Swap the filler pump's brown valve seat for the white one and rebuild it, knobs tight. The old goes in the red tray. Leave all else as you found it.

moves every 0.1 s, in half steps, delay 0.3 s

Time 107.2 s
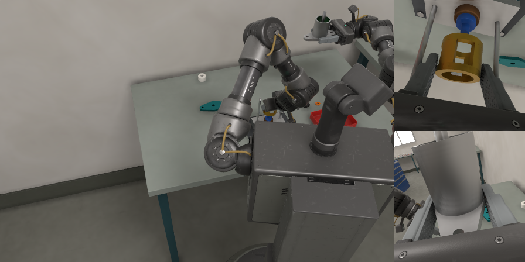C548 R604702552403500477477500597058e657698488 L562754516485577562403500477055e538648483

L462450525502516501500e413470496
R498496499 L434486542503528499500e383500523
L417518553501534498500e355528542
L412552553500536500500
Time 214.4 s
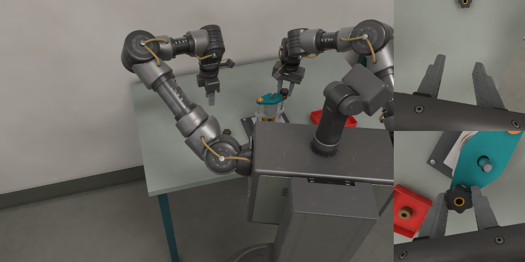C548 R575745519500600500412500548032e617652473 L501735501500600500523500403037e450654467

R500500500500500500500
L500500500
R500500500500526500500
R500500500500570500500
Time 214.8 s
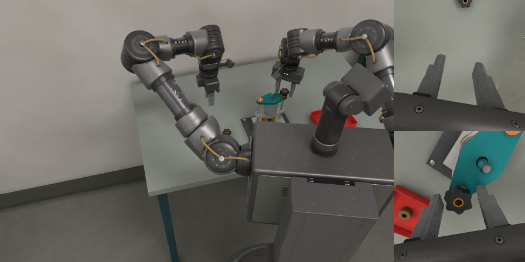C548 R575745519500600500412500548046e617652473 L500736501500600500523500403037e450654467

R500500500500606500500
R500500500500620500500
R500500500500622500500
R502500501500620500500
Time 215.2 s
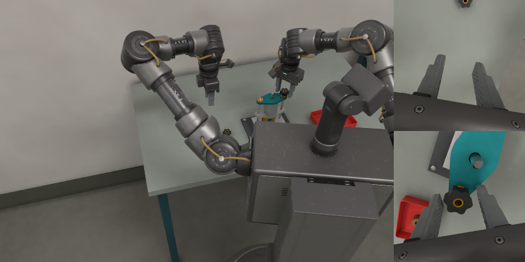C548 R575745519500600500438500579046e619654474 L500736501500600500523500403037e450654467

R501500498500622500500
R501500498500622500500
R500498500500620500500
R502500501500622500500e505514507
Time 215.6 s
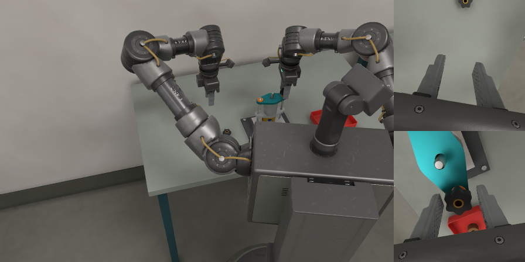C548 R575745519500600500508500600046e620658477 L500736501500600500523500403037e450654467

R500500500500620500500e502502501
R500500500500620500500e499494497
R498498499500622500500e498498499
R501500498500622500500e500500500
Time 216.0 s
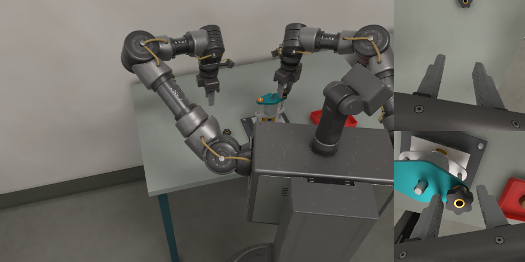C548 R575745519500600500580500560046e622663480 L501736501500600500523500403037e450654467

R501500498500624500500e500500500
R500500500500622500500e500500500
R500500500500622500500e499502502
R500500500500622500500e499502502
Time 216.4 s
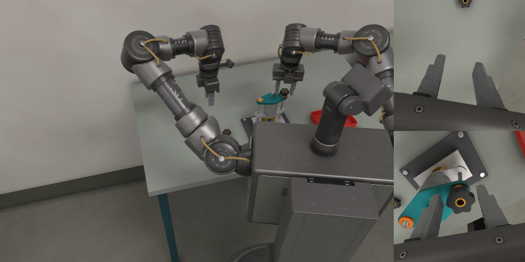C548 R575745519500600500596500470046e623662480 L500736501500600500523500403037e450654467

R500500500500622500500e498498499
R500500500500622500500e500502500
R501500498500620500500e502502501
R501500498500622500500e500500500
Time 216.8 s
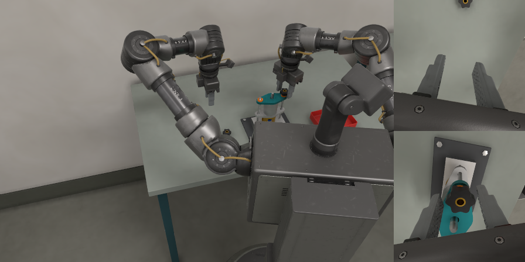C548 R575745519500600500541500409046e622662480 L500736501500600500523500403037e450654467

R500498500500622500500e498498499
R500500500500620500500e498500499
R500500500500620500500e501498498
R500500500500622500500
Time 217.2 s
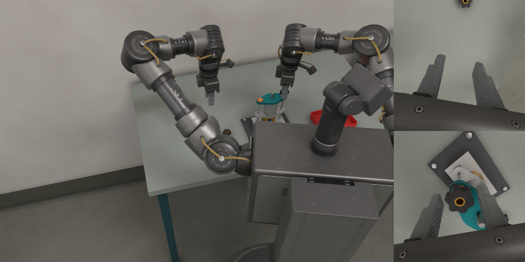C548 R575745519500600500468500405046e623663480 L501736501500600500523500403037e450654467

R500498500500596500500
R501500498499552502500
R503500499500516500477
R501500498500502500500
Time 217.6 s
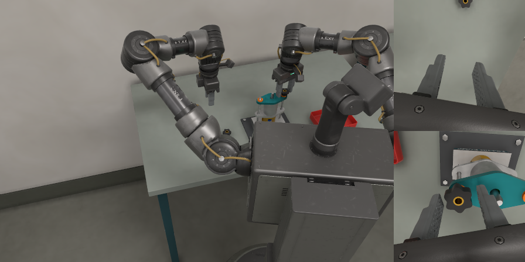C548 R574745519500600500406500465046e622664481 L500736501500600500523500403037e450654467

hold
hold
hold
hold
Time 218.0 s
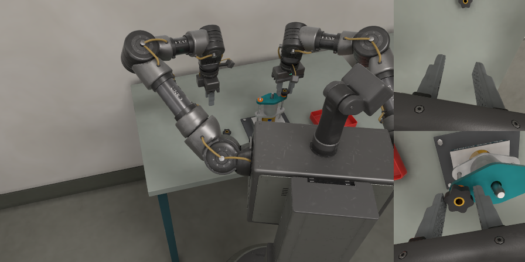C548 R575745519500600500404500472032e623665481 L501736501500600500523500403037e450654467

R500500500500474500500e496490495
R500500500500430500500
R500500500500394500500
R500500500500380500500e491472484
R500500500500378500500
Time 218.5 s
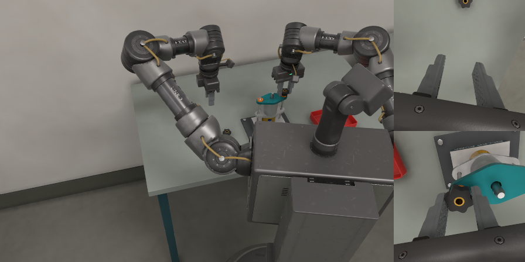C548 R575745519500600500406500467032e623664481 L501736501500600500523500403037e450654467

R500500500500376500500
R500500500500378500500
R500500500500378500500
R502500501500378500500
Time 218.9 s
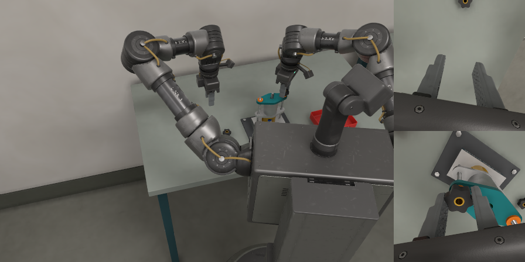C548 R575745519500600500466500406032e621658477 L500736501500600500523500403037e450654467

R501500503500378500500e492490493
R501500503500378500500e497500501
R501500503500378500500e501504503
R501500503500378500500e498500499
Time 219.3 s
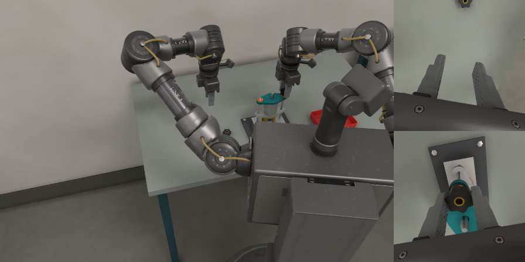C548 R575745519500600500548500412032e619654474 L500736501500600500523500403037e450654467

R501500503500378500500e498498499
R500500504500378500500e497500501
R498500504500378500500e499502502
R498500504500378500500e498502499
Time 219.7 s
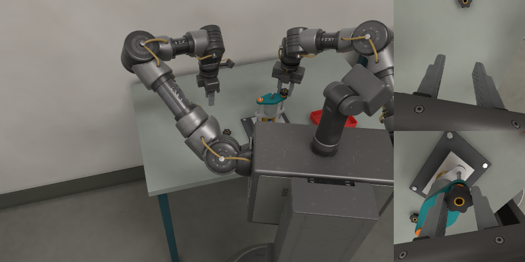C548 R575745519500600500597500477032e619654474 L501736501500600500523500403037e450654467

R498500504500378500500e498500499
R498500504500378500500e500500500
R498500504500376500500e500502500
R496500503500378500500e500502500
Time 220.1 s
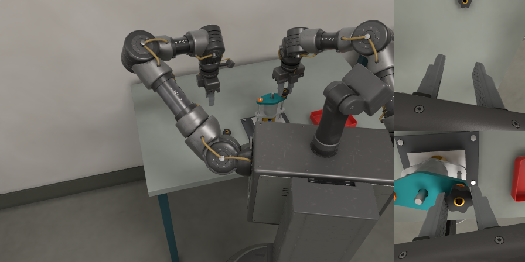C548 R575745519500600500587500549032e619654475 L501736501500600500523500403037e450654467

R496500503500378500500e500502500
R496500503500378500500e500500500
R497500501500378500500e500502500
R497500501500376500500e499498497
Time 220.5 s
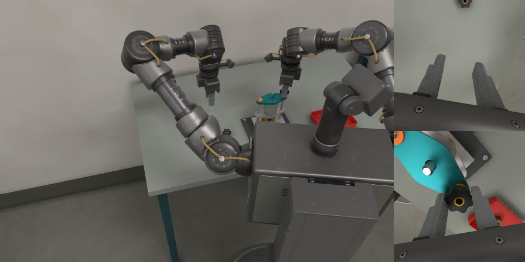C548 R575745519500600500522500598032e619654474 L501736501500600500523500403037e450654467

R497500501500378500500
R497500501500404500500
R497500501500448500500
hold
